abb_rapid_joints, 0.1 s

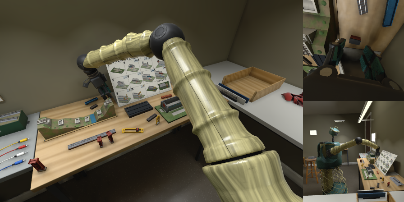R joints 114 7 48 67 118 81 -41, 904 -39 72, -1 -29 -96, 100 -5 0, 54. Torso joints 532. Base. Head -22 38. Camera 131 -33 573, 73 -30 -61, -38 -93 0
MoveAbsJ [114.1,7.3,48.1,67.3,117.8,80.6,-41.1], vmax, fine, tool0;
g_MoveTo 54.0;
Set_torso [531.5];
Set_base [0.0,0.0,0.0];
Set_head [-22.0,37.6];

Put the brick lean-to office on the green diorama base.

MoveAbsJ [114.1,7.2,48.1,67.2,117.7,80.7,-41.3], vmax, fine, tool0;
